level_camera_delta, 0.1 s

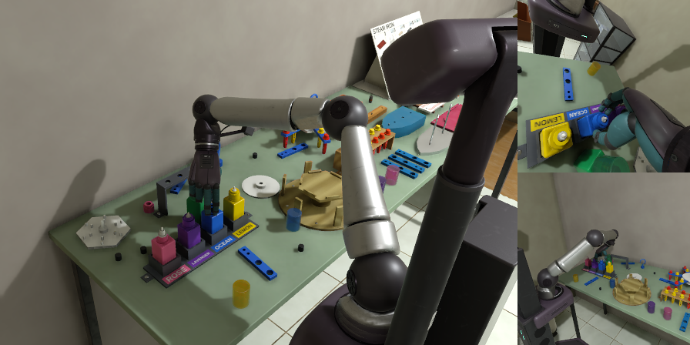R -76 769 986, 0 100 0, 4 0 -100, 37, tips 15 21 124, 24 73 126, 6 73 125, -10 40 66, -22 39 60. Base. Camera 880, 3 56 83, 100 -5 0

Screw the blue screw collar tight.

R501500499500501500494t500505500i500494500m500495500r500500500l501501499
